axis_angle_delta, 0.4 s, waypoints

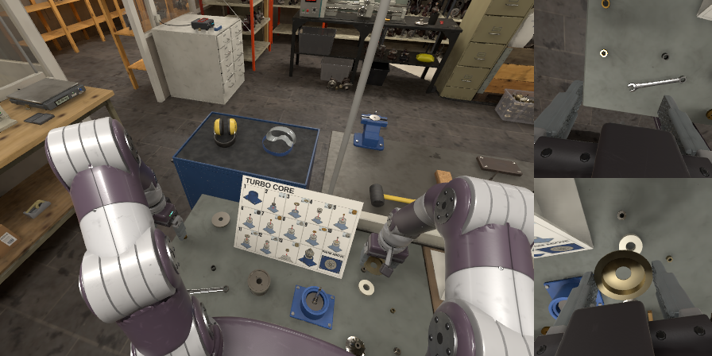R 433 -207 1045, 2 -1 -100, 0 -100 1, 68. L 323 433 1113, 0 0 -100, 0 -100 0, 94. Base. Camera 20 23 1762, 67 19 -72, 28 -96 0

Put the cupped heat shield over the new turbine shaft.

right position: -10.0 10.7 4.9; rotation: 0.39 0.91 0.10 0.7; gripper: 5.8
left position: 0.0 0.0 0.0; rotation: -0.10 -0.99 -0.13 0.1
base: 0.0 0.0 0.0
